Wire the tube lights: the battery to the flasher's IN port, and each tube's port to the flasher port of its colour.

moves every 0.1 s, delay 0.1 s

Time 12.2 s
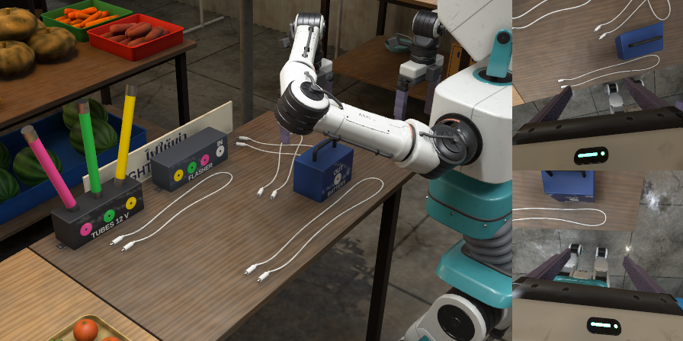C533 R602707634500600500572500569128e651652690 L527697600500600500572500569128e519642526

hold
B501500504
B504500513
B509500526
B514500539
L499501499 B517501550
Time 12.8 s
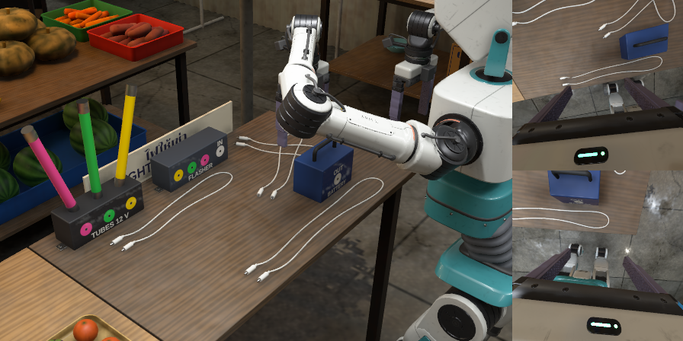C533 R595707633500600500567500574128e639652693 L523696594500600500567500574128e520642520

R499500500 B520501559
R499500499 B522501566
B524502571
B525502574
L499500499 B525502574
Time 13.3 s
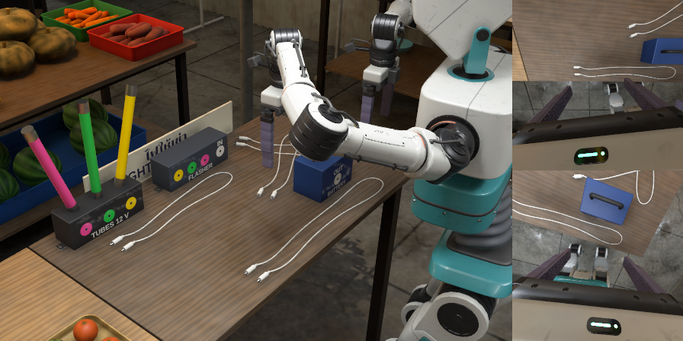C533 R573707628500600500549500587128e607652696 L512697573500600500548500587128e525642503

B524502572
B523501567
B520501561
B517501552
B514501541
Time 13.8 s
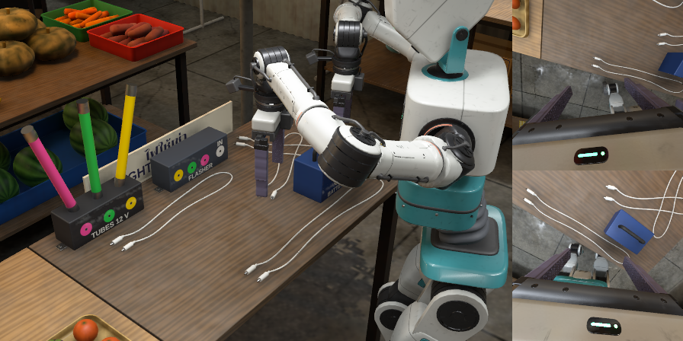C533 R550707616500600500525500597128e565652690 L505697547500600500524500597128e537642482

L501500501 B510500529
B506500517
B502500509
R501500501 L500499501 B501500516
L500499500 B502500533
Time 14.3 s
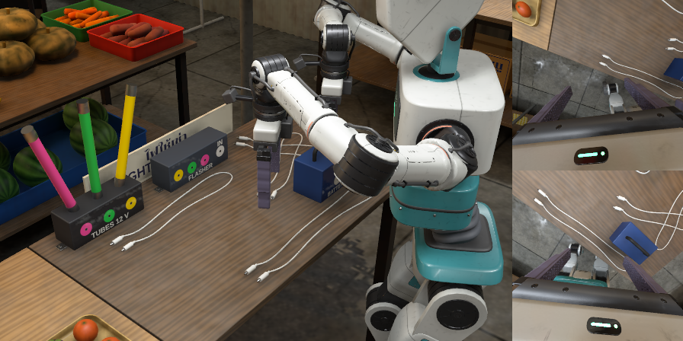C533 R544707611500600500515500599128e548652684 L505697538500600500515500599128e544642474

R500500499 B504500547
L500501498 B504500552
B504500548
B503500534
B501500514
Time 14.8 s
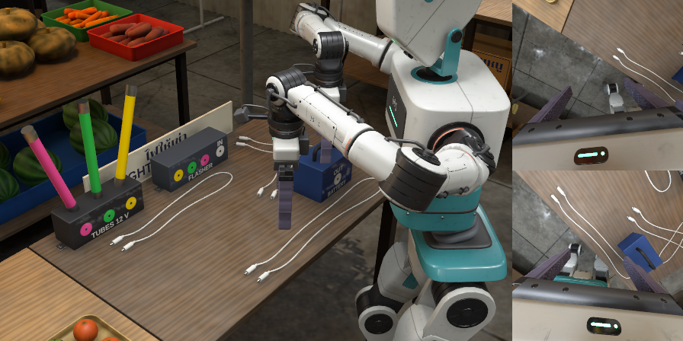C533 R539707598500600500498500600128e530652672 L513697520500600500498500600128e562642464

L499500502
hold
hold
hold
R492508492500499500487 L498504490500500501483
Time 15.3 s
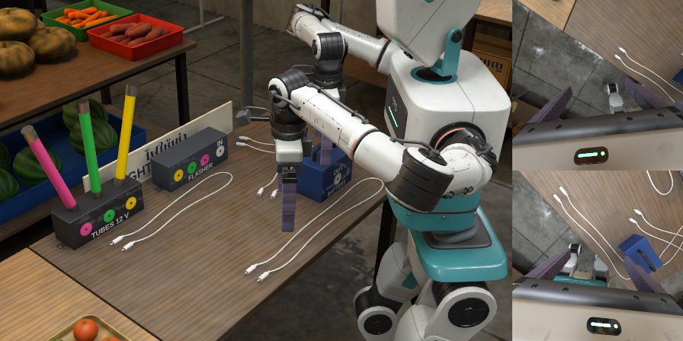C533 R539707598500600500498500600128e530652672 L513697520500600500498500600128e562642464

R483517483500496501465 L495508479500501502460
R474526473500490502500 L492512467500503504460
R468532468499484504460 L490514460500504506460
R466534466499479506460 L490515458500504508460
R465534465498477506460 L490515458500505509460
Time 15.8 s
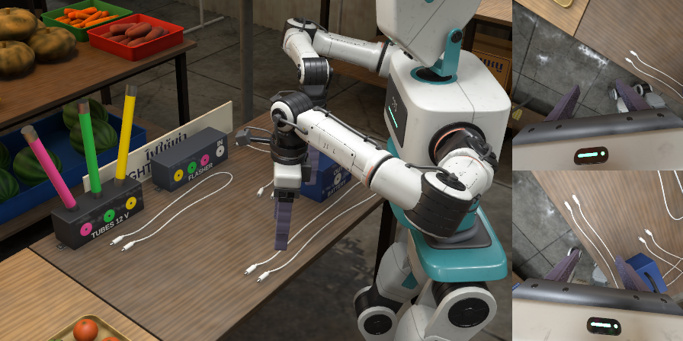C533 R524722584495600499475500597069e524661659 L509703502491600501503500600088e571651455

R464534464497477506477 L490514458500505509460
R464535464497476506481 L490514459500505508460
R464535464496476506500 L490513462500504507460
R465534465496477506500 L491512466500503505467
R466533466496479505500 L494509475500501503500
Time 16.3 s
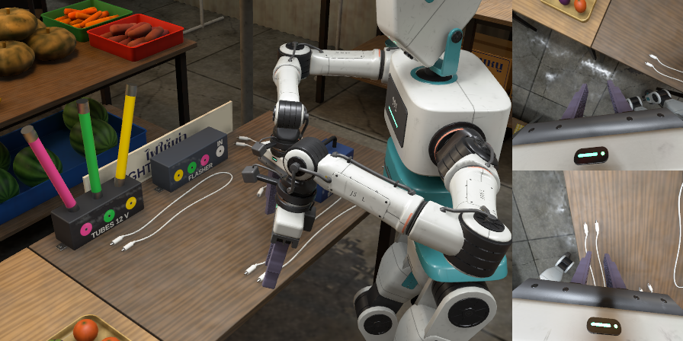C533 R505741564489599491436500577030e522672645 L503711481477597503512500599045e585662448

R468531468496482504500 L496506484500500502500
R474527475497489503500 L498503493
R481523482498495502500
R490519490
R497515496
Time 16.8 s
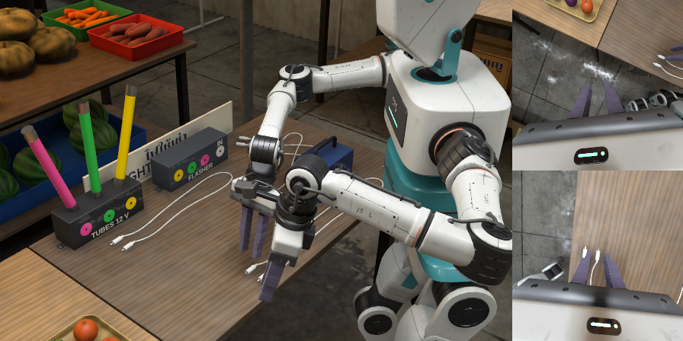C533 R493755552488598485423500564030e523681634 L502712476476597503512500599030e587664447

R499507499
R500502500
hold
hold
hold
R502506504
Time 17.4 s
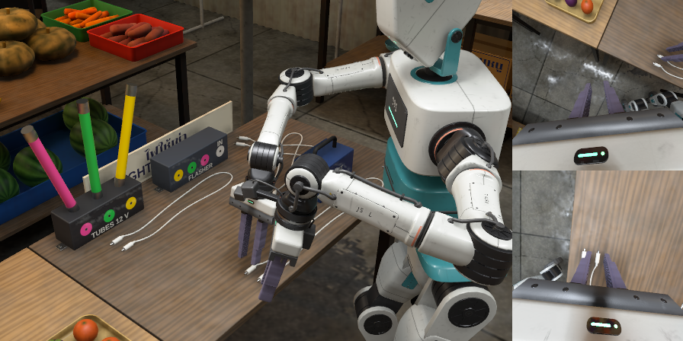C533 R493757552487598484423500564030e523682634 L502712476476597503512500599030e587664447

R504513507500499501500
R504517507
R503516506
R502513504
R501510502
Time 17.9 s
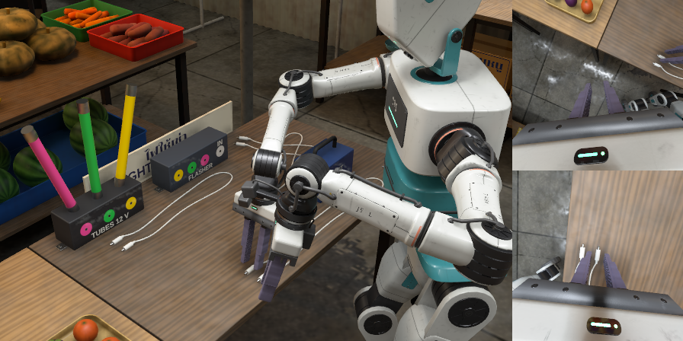C533 R495765555486598484423500563030e523686637 L502712476476597503512500599030e587664447

R500507500
R500506500
R500504500
R500503500
hold
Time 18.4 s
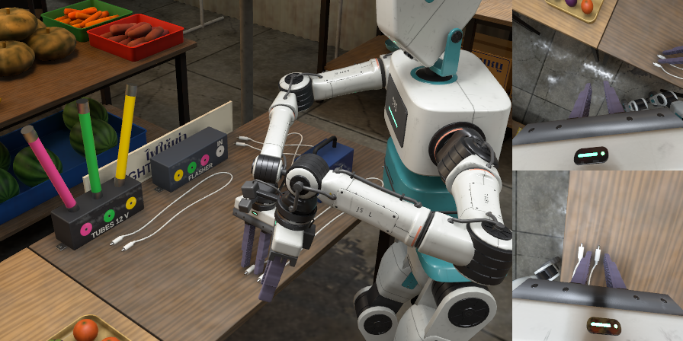C533 R495768555486598484423499563030e524687637 L502712476476597503512500599030e587664447

hold
hold
R501502499
R501503499
hold
R500504500
hold
hold
hold
R501504499500500500470
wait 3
R499504501
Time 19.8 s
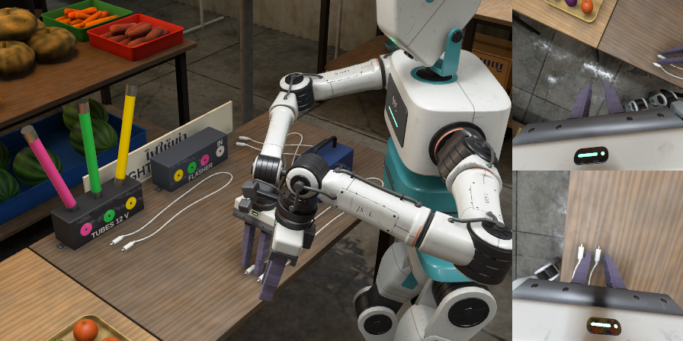C533 R495768555487598484423500563011e524687637 L503712476476597503512500599030e587664447

hold
R499497502
R499485503
R498477510500501500500
R497479524500503500500
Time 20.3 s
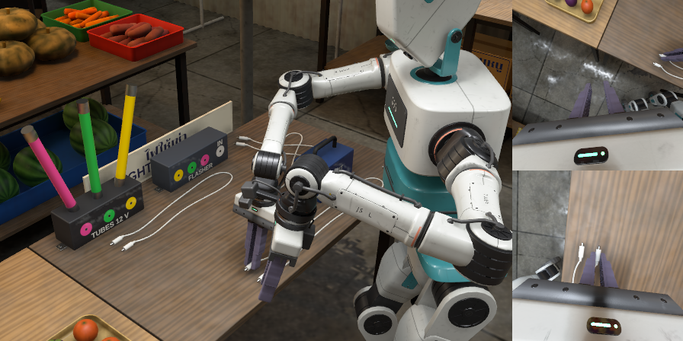C533 R495762557486598484423499564010e523684640 L502712476476597503512500599030e587664447

R496484536500506500500
R495487544500511500500
R495489549500517499500
R495491551500522499500
R494493551500524500500
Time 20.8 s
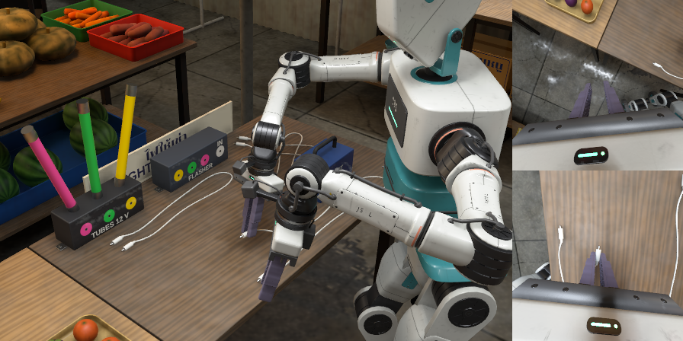C533 R492755581482598487442500581010e524679661 L502712476476597503512500599030e587664447

R494494551501525500500
R495495551501525499500
R495496551500525500500
R494497552500525500500
R494498552501525500500
